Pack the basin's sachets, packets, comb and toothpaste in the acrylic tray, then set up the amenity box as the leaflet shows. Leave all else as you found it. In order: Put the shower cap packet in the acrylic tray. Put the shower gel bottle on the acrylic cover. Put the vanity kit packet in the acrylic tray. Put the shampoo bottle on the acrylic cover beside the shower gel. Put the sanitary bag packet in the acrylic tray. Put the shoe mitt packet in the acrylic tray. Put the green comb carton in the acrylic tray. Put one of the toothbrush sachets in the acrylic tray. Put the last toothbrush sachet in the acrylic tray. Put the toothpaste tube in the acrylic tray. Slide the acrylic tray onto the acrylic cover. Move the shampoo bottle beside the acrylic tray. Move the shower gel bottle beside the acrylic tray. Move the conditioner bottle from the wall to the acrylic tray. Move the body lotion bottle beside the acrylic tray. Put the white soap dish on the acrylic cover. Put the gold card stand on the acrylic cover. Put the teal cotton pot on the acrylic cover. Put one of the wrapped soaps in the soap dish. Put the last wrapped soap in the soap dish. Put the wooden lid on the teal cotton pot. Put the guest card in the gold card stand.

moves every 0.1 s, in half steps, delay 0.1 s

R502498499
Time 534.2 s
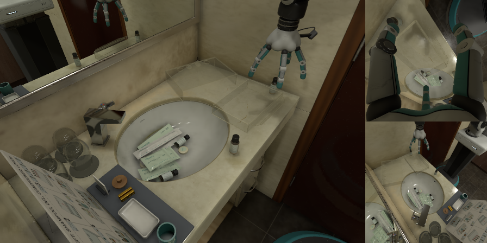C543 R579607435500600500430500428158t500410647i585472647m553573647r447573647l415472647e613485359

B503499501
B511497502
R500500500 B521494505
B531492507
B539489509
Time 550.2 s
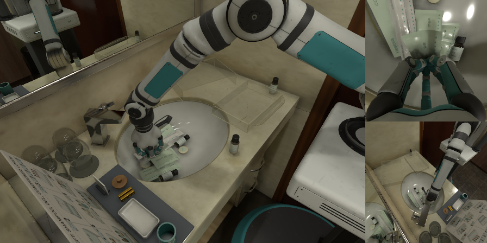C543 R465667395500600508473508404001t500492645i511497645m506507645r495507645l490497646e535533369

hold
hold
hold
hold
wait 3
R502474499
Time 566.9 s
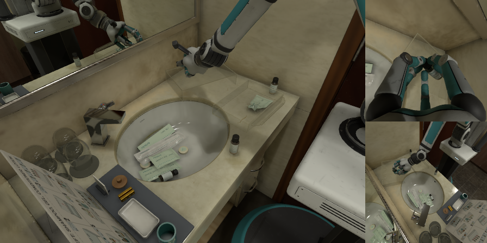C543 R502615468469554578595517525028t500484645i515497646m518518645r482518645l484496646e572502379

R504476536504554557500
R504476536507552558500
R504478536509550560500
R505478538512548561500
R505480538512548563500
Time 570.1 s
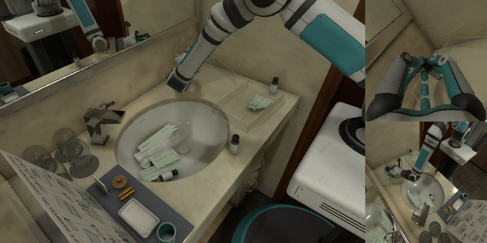C543 R505620487518517597498599483028t500484645i515497646m518518645r482518645l484496646e547530390

hold
R502502499
hold
hold
R502498501
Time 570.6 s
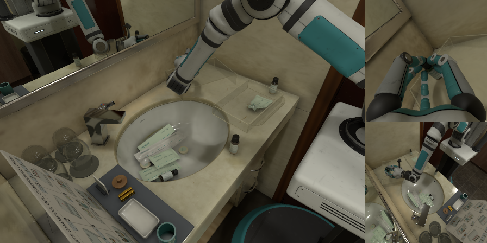C543 R505621487518517597498599483028t500484645i515496646m518517645r482518645l484495646e546532391

hold
hold
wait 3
Rt500509495r516499495l517496491
hold
Rt500506497i488501494m492497497r509496497l513497494
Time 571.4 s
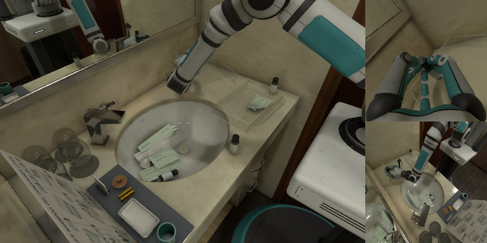C543 R505621487518517597498599483028t500484645i515496646m518518645r482518645l484495646e547531391

Rt500502499i495499498m496500499r504500499l505499498
Rt500499500i500499500m500501500r500501500l499500500
Ri500499500
Rt500499500i500499500m501501500r499501500
Ri500499499m501502500r499502500l500499499
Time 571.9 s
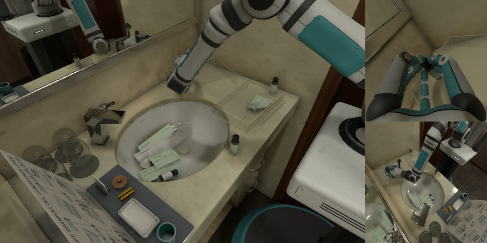C543 R504621487518517597498599483031t500482646i517496647m519518645r481518645l482495646e547531391

Rt500497499i502498499m502503500r498503500l498498499
Rt500490500i509496499m503507501r497507501l491496500
Rt500487500i515494499m505511501r496511501l486494500
Rt500486501i515494500m506513501r495513501l486495501
Rt500489501i513495501m505512501r495512501l488496501
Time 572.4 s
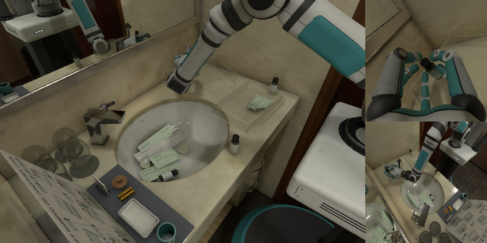C543 R505621488518517597498599483054t500469646i529491646m523529646r477529646l471490646e547531391

Ri507497501m503507501r497507501
Rm501503500
Rm499500500r501500500
Rm498499500r501499500
Rm498498500r501498500
Rm498498500r502497500
Rm498497500
R502498499r502497500
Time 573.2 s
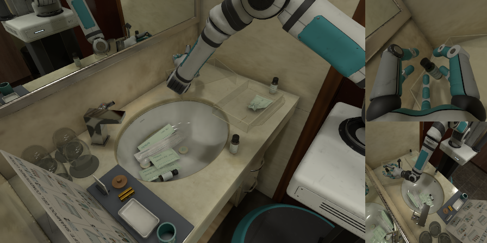C543 R504621488518517597498599483064t500462647i536488646m524533646r476533647l464488647e547531391

R502498491m499498500
R501498483
R500496479
R498494478
R497482468
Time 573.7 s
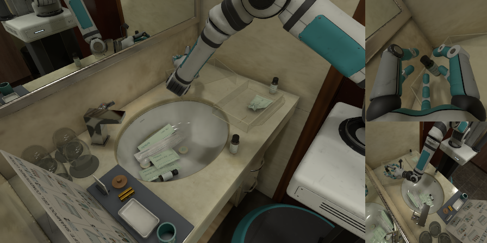C543 R504621484517517597498599483060t500462647i536488646m523531646r477531647l464488647e546530389

R495466462
R497458470
R499460484
R503476495
R502490499
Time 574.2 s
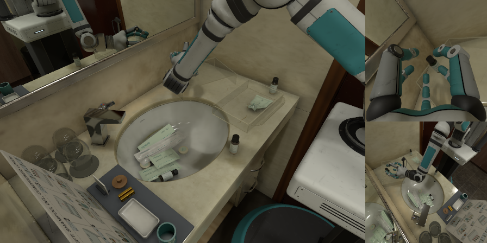C543 R503613477517517597498599483060t500462647i536488646m523531646r477531647l464488647e548524384

hold
hold
R502500493497494488500t500498500i502499500m501501500r499501500l499500500
R500504487491486476500t500495500i505498500m503504500r497504500l495499500
R498506478485478463500t500492500i508498500m504506500r496506500l493498500
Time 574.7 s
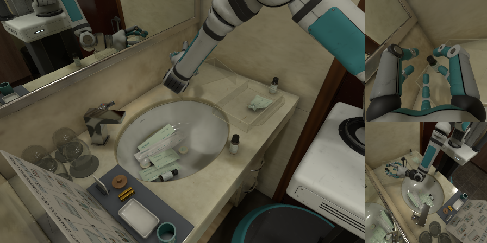C543 R502613476514519597508598480063t500460647i537488647m523532646r477532647l463488647e549522383

R496508472481470451500
R496510466481464443500i504499500m502503500r498503500
R496512464482460439500
R494512464483458436500
R494512464486456437500
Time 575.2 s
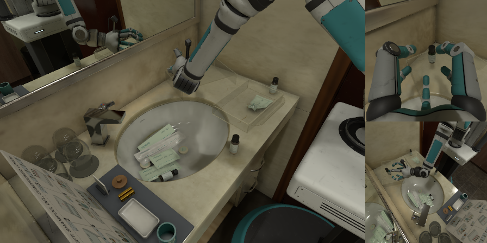C543 R500617467496532595562575477075t500454647i544486647m527537646r473537647l457486647e554514379

R494514464488454439500
R494514464491452440500
R494512464493452440500
R494512464495450441500
R493512462496448443500
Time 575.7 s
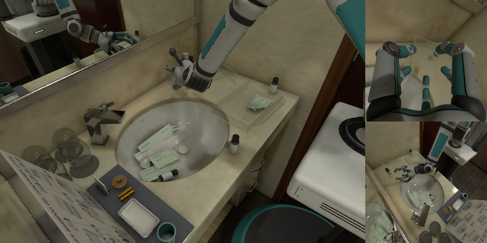C543 R497621458480545587594533505075t500454647i544486647m527537646r473537647l457486647e559509376

R494512464498448444500
R494514464501446446500
R494514464503444447500
R493514462504442449500
R491512463506440450500
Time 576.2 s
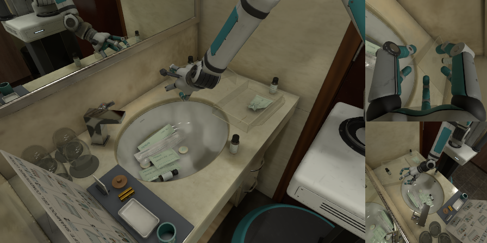C543 R494626446465560572580480556075t500454647i544486647m527537646r473537647l457486647e565503373

R491512463509438452500
R494514464509438453500
R494514464510438455500
R492514465510436457500
R492514465511434459500
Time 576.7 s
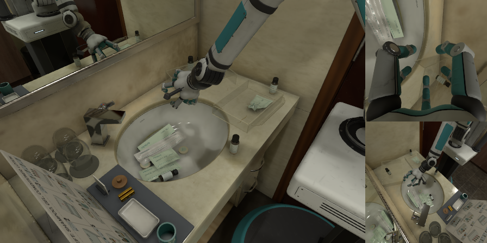C543 R491630437457570557530452582075t500454647i544486647m527537646r473537647l457486647e568502372

R492514467511434461500
R492516467512434463500
R492518467513432465500
R493520469513430467500
R493522471514430469500
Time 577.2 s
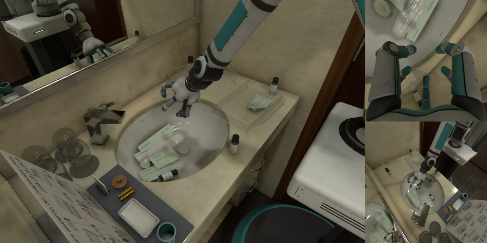C543 R488635427454581538460444572075t500454647i544486647m527537646r473537647l457486647e568502373

R494526473514430469500
R492526473512430471500
R493528475511428474500
R493530475512428476500
R493532477512422478500
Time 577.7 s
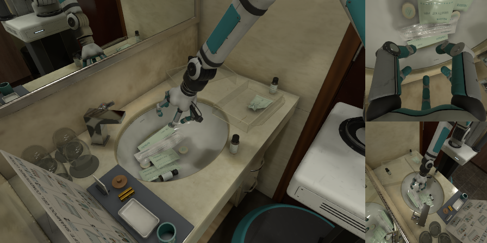C543 R486644419460590518411457517075t500454647i544486647m527537646r473537647l457486647e563506376

R494534479511422480500
R495532483509426481500
R495534483509426483500
R495536485508424483500
R498536486506424486500
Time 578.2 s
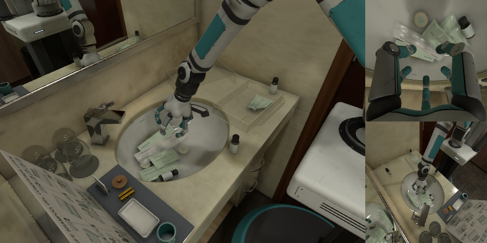C543 R484653414469595502414473456075t500454647i544486647m527537646r473537647l457486647e558511380

R496536487505424488500
R496534487503424489500
R496532487503430491500
R499530488502440493500
R499526488501458496500
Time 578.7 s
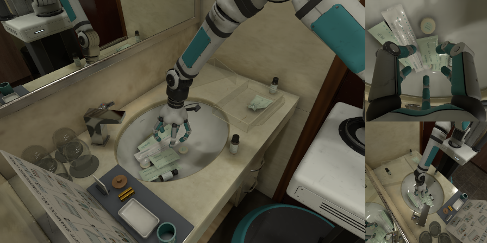C543 R483663410482598489459483410075t500454647i544486647m527537646r473537647l457486647e550521384

R500522492499478498500
R501514496500492500500
hold
R502498499
hold
hold
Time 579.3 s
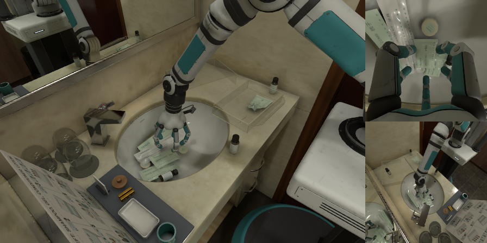C543 R483667408486598487473483405075t500454647i544486647m527537646r473537647l457486647e547526384

R502522499498510501500
R503548497497518503500
R503566497497518503500
R502566499499514502500
R502552499500510500500
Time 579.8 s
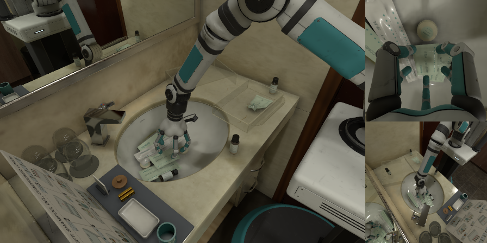C543 R483678408483598486463481409075t500454647i544486647m527537646r473537647l457486647e544531386

R502534499500504500500
R502516499
hold
hold
hold
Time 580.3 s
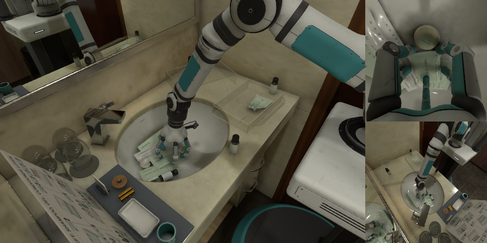C543 R483684408483598487461481410075t500454647i543486646m527537646r473537647l457486647e541537388

Rt500503500i498500500m498498500r502497500l504501500
Rt500505500i496501500m497496500r503496500l505502500
Rt500505500r503496500l505502500
Rt500505500i496501500m497496500r503496500l505502500
Rt500505500i496501500m497496500r503496500l506502500
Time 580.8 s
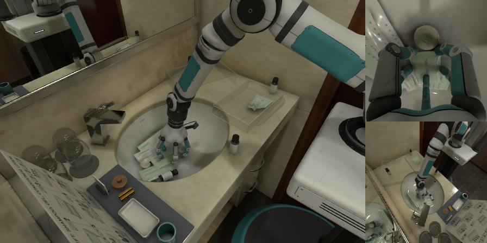C543 R483684408483598487461481410066t500459647i540487646m524534646r476533647l461488647e541537388

Rt500505500i496501500r503496500l506502500
Rt500505500i496501500m498496500r503496500l506502500
Rt500505500i496501500m497496500r503496500l506502500
Rt500505500i496501500r503495500l506502500
Rt500505500i496502500m497496500r503495499l506502499
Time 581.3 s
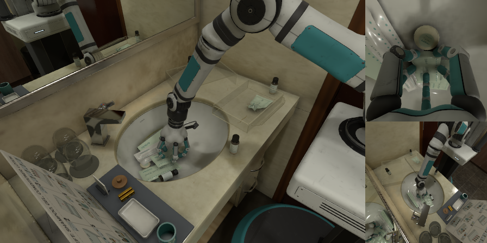C543 R483684408483598487461481410052t500467647i534489646m520528647r480528647l470491647e541537388

Rt500505500i496502500m497496500r504495499l506502499
Rt500505500i496502500m497496500r504495500l506502500
Rt500505500i496501500m497496500
Rt500505500i496501500m497496500r503496500l505501500
Rt500506500i495501500m497496500r504495499l506502499
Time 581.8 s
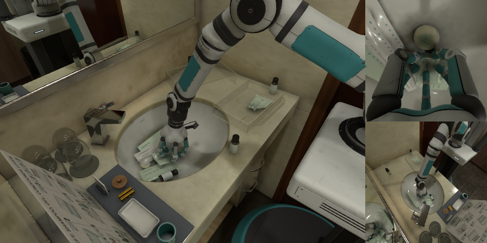C543 R483684408483598487461481410040t500474647i530491647m517524647r483523647l476493647e541537388

Rt500506499m496495499r504494499l506502499
Rt500506499i495502500m496495499l506502499
Rt500506500i495502500m496495500r504495500l505502500
Ri495502500m497496500r504495499l505502500
Rt500505500i494502500m496496500r504495499l505502500
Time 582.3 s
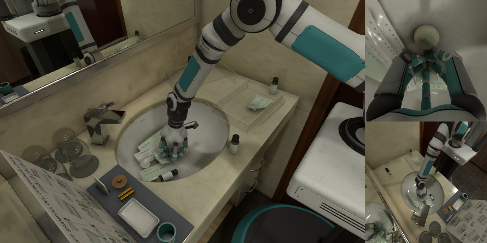C543 R483684408483598487461481410026t500482647i524492647m513518647r487518648l483494647e541537388

Rt500506499i494502499m496495499r504494499l506502499
Rt500506499i494502499m496495499r504494499l506502499
Ri494502499m496495499r504494499
Ri495502500m496495500r504494499
Ri495502500m496495500r504494499
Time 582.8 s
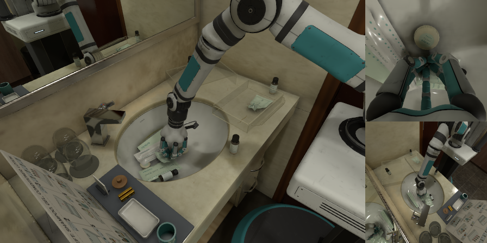C543 R483684408483598487461481410015t500487647i518495647m510513647r490514648l486496648e541537388

Ri494502499r504494498
Ri493502499r502496498
Rt500505498i494502497m496494496r505492495l509502496
Rt500508496i490503494m493490493r508488492l514504493
Rt500510494i487504491m492487491r510485490l517505490
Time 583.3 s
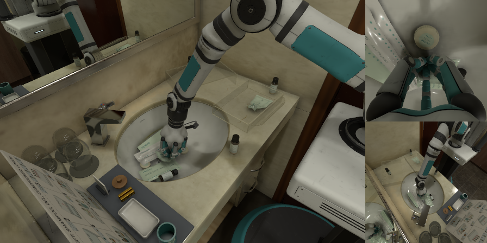C543 R483684408483598487461481410007t500489646i512496646m506509647r493512648l488496648e541537388

Rt500508495i490504493
Rm494492494r507487492
hold
hold
R502484501
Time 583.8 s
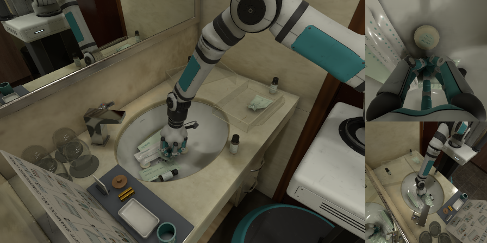C543 R483684408483598487461481410002t500491645i511496645m504505645r495511647l490496647e541537388

R502468501l513505492
R502458499
R502458499
R502462499
R502470499
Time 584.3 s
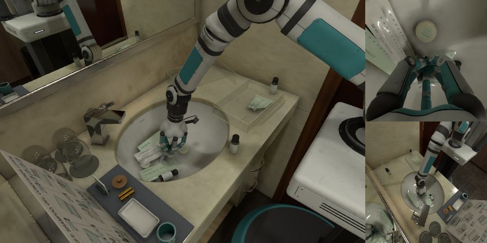C543 R483676408483598487461481410001t500492645i511496645m504504644r494509647l491498646e544532386

R502482499
hold
hold
hold
hold
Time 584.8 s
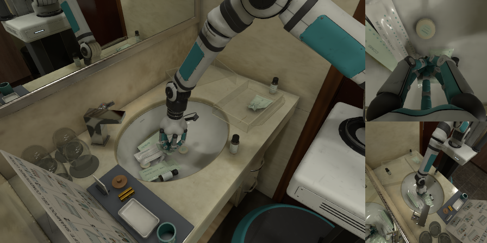C543 R483673408483598487461481410001t500492645i511496645m504504644r494509647l491498646e545529386

hold
hold
hold
hold
hold
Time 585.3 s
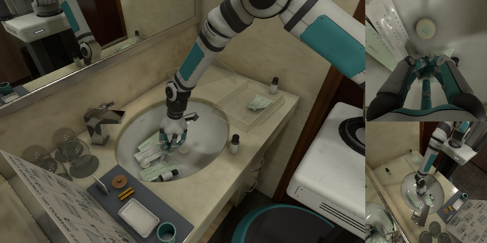C543 R483673408483598487461481410001t500492645i511495645m504504644r494509647l491498646e545529386

hold
hold
hold
hold
hold
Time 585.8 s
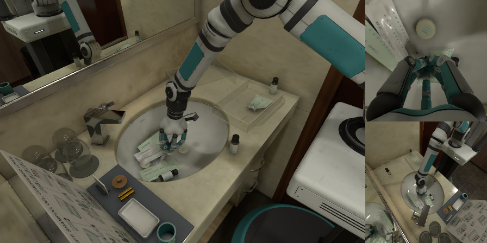C543 R483673408483598487461481410001t500492645i511495645m504504644r494509647l491499646e545529386

hold
hold
hold
hold
hold
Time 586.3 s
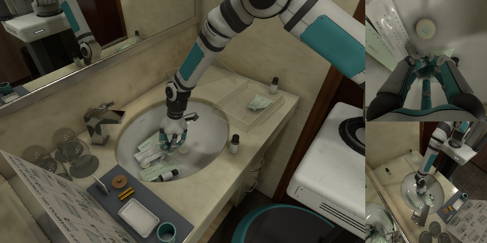C543 R483673408483598487461481410001t500492645i511495645m504504644r494509647l491499646e545529386

hold
hold
hold
hold
hold
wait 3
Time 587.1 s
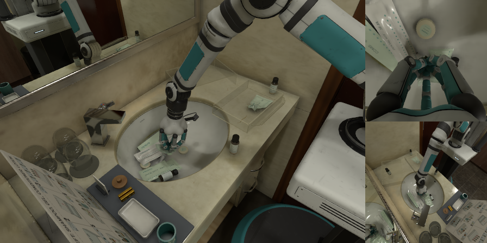C543 R483673408483598487461481410001t500492645i511495645m504504644r494509647l491499646e545529386

hold
hold
hold
hold
hold
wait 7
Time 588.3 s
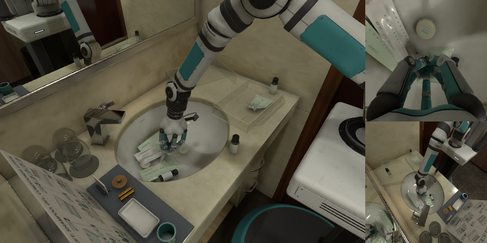C543 R483673408483598487461481410000t500492645i511495645m504504644r494509647l491499646e545529386

hold
hold
hold
hold
hold
hold
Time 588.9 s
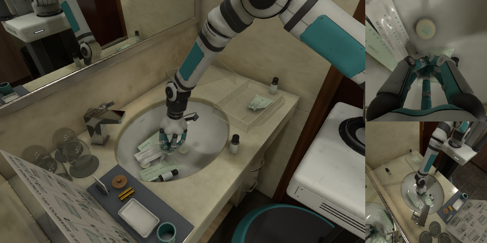C543 R483673408483598487461481410000t500492645i511495645m504504644r494509647l491499646e545529386

hold
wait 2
R502472501
R502442501
R509410502499498498500
R518390503498498494500
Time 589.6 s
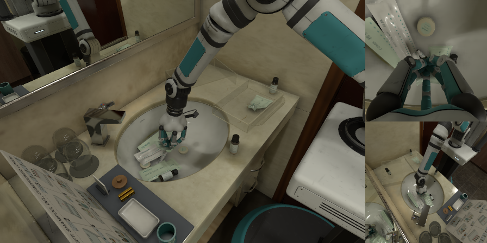C543 R483667408483598487461481410000t500492645i511495645m504504644r494509647l491499646e547525384

R532374509498498492500
R546370514500498492500
R563374515500498492500
R577386519498498492500
R599414525498498492500
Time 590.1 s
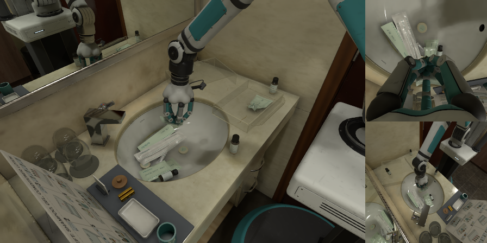C543 R492636410488598487461483409000t500492645i511495645m504504644r494509647l491499646e564506377

R619446529498498492500
R632474532498496492500
R637490534498496492500
R639498534498498492500
R639500534500498492500
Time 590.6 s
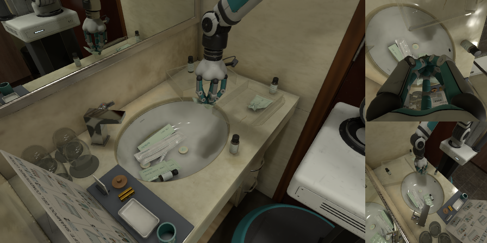C543 R526623419494599485462484409000t500492645i511495645m504504644r494510647l491499646e586494373

R639506534500498492500
R632518532500498492500
R599552523500498492500
R558582514500496492500
R525586507
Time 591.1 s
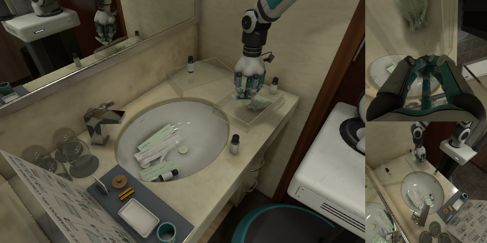C543 R556628426500599484463485409000t500492645i511495645m504504644r494510647l491499646e593493375

R509568502499498496500
R504550499
R501538498
R502520499
R502506499
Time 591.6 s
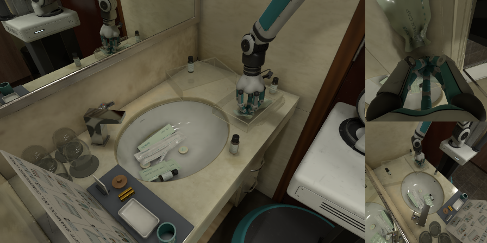C543 R559645426503598483464485408000t500492645i511495645m504504644r494510647l491499646e587500387

hold
hold
Rl512502493
Rt500500499i496503497m499500498r504493495l506500496
Rt500489501i507499500m506510501r496504498l493496499
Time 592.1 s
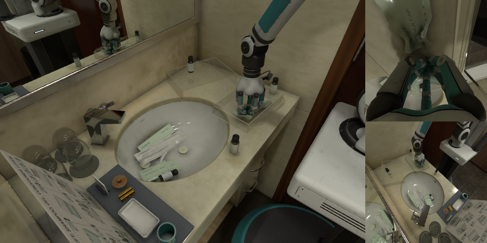C543 R559646427503599483464485408000t500492645i511495645m504504644r494510647l491499646e587500388

Rt500482502i515496502m512518503r490512500l483493501
Rt500482502i516496502m512518503r489513500l482493501
Rt500486501i514496501r490512500l484495501
Rt500494500i506498500r495506500l493498500
Rt500499500r499502500l498499500
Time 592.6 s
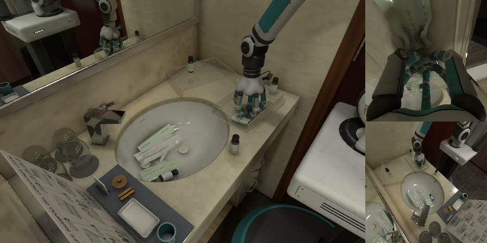C543 R559646426503599483464485408040t500471646i528491646m516522646r483523646l473491647e586500388

Ri499500500
Rl501500500
hold
hold
hold
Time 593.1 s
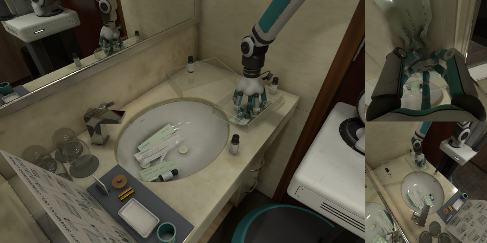C543 R559646426503599483464485408042t500471646i528491646m517523646r483524646l472491646e586500388

hold
hold
R502490499
R502478499
R502468499
R502464499
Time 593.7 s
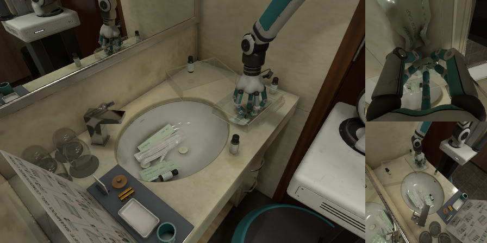C543 R559643427503599483464485408042t500471646i528491646m517523646r483524646l472491646e587499386

R502462499
R502464499
R502476499
hold
hold
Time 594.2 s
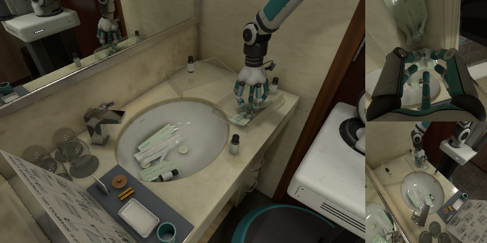C543 R559635426503599483464485408042t500471646i528491646m517523646r483524646l472491646e591496381

hold
hold
hold
hold
hold
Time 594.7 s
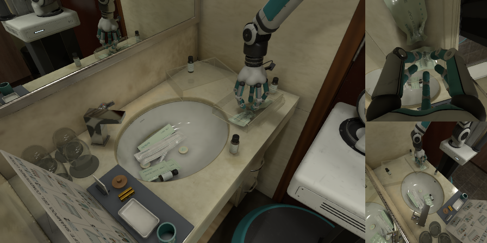C543 R559636427503599483464485408042t500471646i528491646m517523646r483524646l472491646e591496381

hold
R483486491500504500500t500496500i503499500m502503500r498503500l497499500
R459474481502510499500t500494500i506498500m503505500r497505500l494498500
R428474467501514498500
R403482456499516498500m502503500
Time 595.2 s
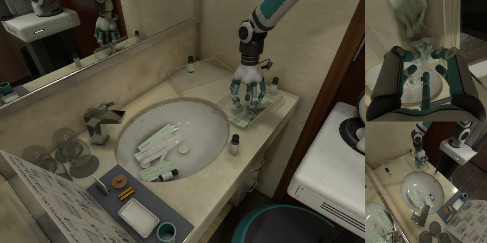C543 R551632423503599484458487410051t500466646i532490646m519527646r481527646l468490646e589495377

R387490448500520500500
R379496444500522500500
R374500441500522500500
R374500441498520501500
R377498443498522501500
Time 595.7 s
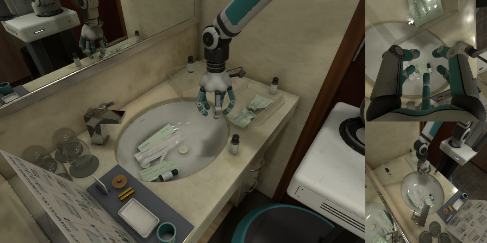C543 R518631408502599484442488420054t500465646i533489646m520528647r480529646l467489646e575498374

R375498443499522502500
R375502443501522502500
R377510445500522500500
R382530447498522501500
R392556453498522501500
